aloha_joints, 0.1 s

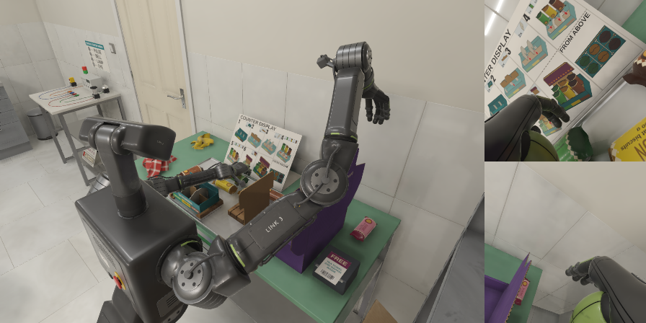R joints 121 23 -66 43 -116 102 -155, 601 -260 1381, 0 0 -100, 98 -19 0, 96, tips 15 -12 123, 21 106 124, 4 106 125, -13 107 122, -28 104 102. L joints 45 30 -44 70 3 -48 39, 692 302 869, 34 27 -90, -94 0 -35, 66, tips 15 -6 124, 24 -88 125, 6 -88 125, -10 -40 66, -21 -39 59. Torso joints 452. Base. Camera -154 -540 1732, 60 60 -54, 69 -72 -2
[0.780, 0.523, -0.773, 1.214, 0.051, -0.834, 0.675, 0.69, 0.015, -0.006, 0.124, 0.024, -0.088, 0.125, 0.006, -0.088, 0.125, -0.010, -0.040, 0.066, -0.021, -0.039, 0.059, 2.112, 0.396, -1.158, 0.753, -2.022, 1.786, -2.702, 1.00, 0.015, -0.012, 0.123, 0.021, 0.106, 0.124, 0.004, 0.106, 0.125, -0.013, 0.107, 0.122, -0.028, 0.104, 0.102, 0.452, 0.000, 0.000, 0.000]

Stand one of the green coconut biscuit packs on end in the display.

[0.779, 0.503, -0.774, 1.166, 0.029, -0.798, 0.684, 0.69, 0.015, -0.006, 0.124, 0.024, -0.088, 0.125, 0.006, -0.088, 0.125, -0.010, -0.040, 0.065, -0.021, -0.039, 0.060, 2.113, 0.396, -1.158, 0.755, -2.022, 1.787, -2.701, 1.00, 0.015, -0.012, 0.123, 0.021, 0.106, 0.124, 0.004, 0.106, 0.125, -0.013, 0.107, 0.122, -0.028, 0.104, 0.102, 0.452, 0.000, 0.000, 0.000]
